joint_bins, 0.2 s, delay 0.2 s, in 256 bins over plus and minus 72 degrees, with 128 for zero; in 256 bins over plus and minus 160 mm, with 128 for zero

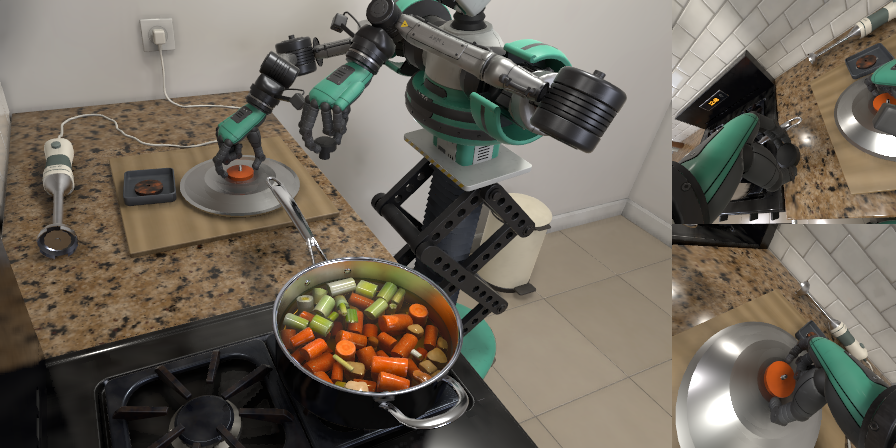R joints 76 32 -68 105 -135 82 -126, 541 -29 961, 0 0 -100, 98 21 0, 39, tips 14 10 118, 15 83 118, 6 44 67, -10 43 59, -22 40 52. L joints 128 58 -96 127 79 -92 80, 443 174 1113, 0 1 -100, -97 -24 0, 32, tips 14 -23 124, 23 -69 125, 7 -70 125, -10 -43 56, -22 -42 51. Torso joints 249. Base. Camera 800 932 1521, -38 -73 -57, -91 42 7

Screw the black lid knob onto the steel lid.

130 128 130 129 130 130 127 115 129 127 129 128 129 128 128 128 129 128 127 129 128 128 128 128 121 128 124 128 122 140 45 129 129 129 128 128 128 128 128 128 128 128 128 128 128 128 127 128 128 128
